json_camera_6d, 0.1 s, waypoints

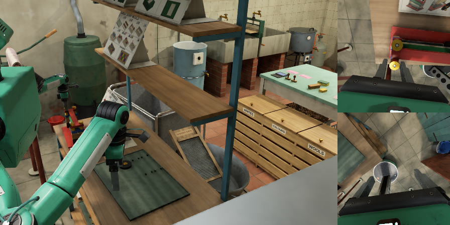R -159 193 997, 0 90 44, 5 44 -90, 110. L -704 -32 2192, 0 90 44, 36 41 -84, 35. Base. Camera 1957, 0 -90 -44
{"right": {"position": [-0.159, 0.193, 0.997], "rotation": [0.999, -0.020, 0.049, 0.053, 0.437, -0.898], "gripper": 0.110}, "left": {"position": [-0.704, -0.032, 2.192], "rotation": [0.935, -0.156, 0.320, 0.356, 0.408, -0.841], "gripper": 0.035}, "base": [0.000, 0.000, 0.000]}

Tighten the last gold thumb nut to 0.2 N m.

{"right": {"position": [-0.159, 0.194, 0.997], "rotation": [0.999, -0.021, 0.049, 0.053, 0.438, -0.897], "gripper": 0.110}, "left": {"position": [-0.704, -0.032, 2.192], "rotation": [0.811, -0.256, 0.526, 0.585, 0.354, -0.730], "gripper": 0.035}, "base": [0.000, 0.000, 0.000]}
